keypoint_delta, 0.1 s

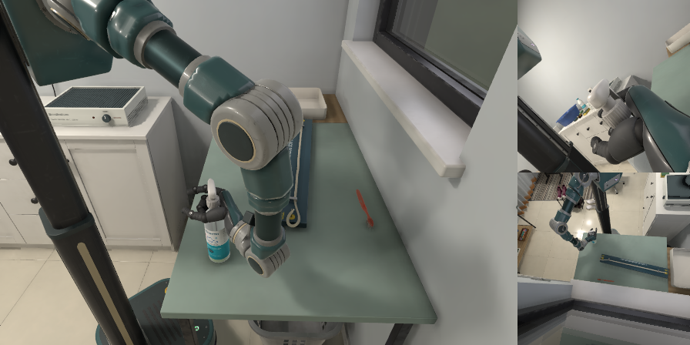R -164 480 549, -99 4 15, 13 -22 97, 9, tips 15 26 123, 21 73 127, 6 27 83, -8 24 88, -18 27 91. Base. Camera 638, 0 58 81, 100 1 0

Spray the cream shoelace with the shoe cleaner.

R500501500501499504500501495t498501500i500498500m500499494r500497493l507497495 B500500500
